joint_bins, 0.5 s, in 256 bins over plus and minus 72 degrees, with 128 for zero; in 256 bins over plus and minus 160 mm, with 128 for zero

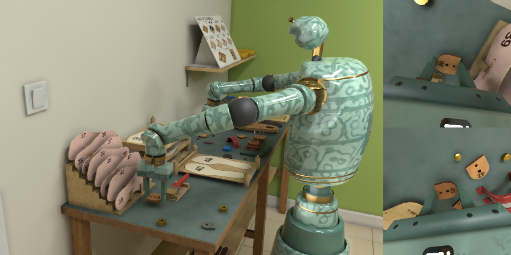R joints 78 37 -78 74 96 -96 -94, 601 -269 37, 16 -5 -99, 33 94 0, 46. L joints 100 65 -118 65 125 -79 113, 488 559 35, 1 0 -100, 100 7 1, 49. Torso joints 333. Base. Camera -67 1599 645, 36 -88 -30, -92 -39 2

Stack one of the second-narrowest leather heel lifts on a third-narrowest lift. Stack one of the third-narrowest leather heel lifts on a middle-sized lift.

138 142 117 164 146 109 212 83 146 137 127 169 121 113 129 90 129 128 128 128
